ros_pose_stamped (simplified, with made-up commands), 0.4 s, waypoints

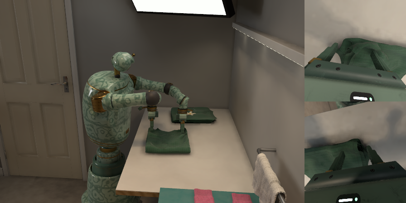R 320 57 870, 2 -10 -99, -25 96 -10, 67. L 527 105 855, 3 -13 -99, 24 -96 13, 101. Base. Camera 858 -1715 1708, -27 90 -33, 96 29 -1
right_pose: {position: {x: 0.3202, y: 0.0571, z: 0.8704}, orientation: {x: -0.127, y: 0.991, z: -0.051, w: 0.006}}
right_gripper: {position: 0.0669}
left_pose: {position: {x: 0.5274, y: 0.1045, z: 0.8550}, orientation: {x: 0.991, y: 0.119, z: 0.008, w: 0.065}}
left_gripper: {position: 0.1012}
base: {forward: 0.0000, left: 0.0000, turn_left: 0.000}

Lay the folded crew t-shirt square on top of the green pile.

right_pose: {position: {x: 0.3197, y: 0.0571, z: 0.8654}, orientation: {x: -0.127, y: 0.991, z: -0.043, w: 0.005}}
left_pose: {position: {x: 0.5277, y: 0.1042, z: 0.8461}, orientation: {x: 0.991, y: 0.120, z: 0.009, w: 0.065}}
left_gripper: {position: 0.1020}
base: {forward: -0.0003, left: 0.0004, turn_left: 0.000}
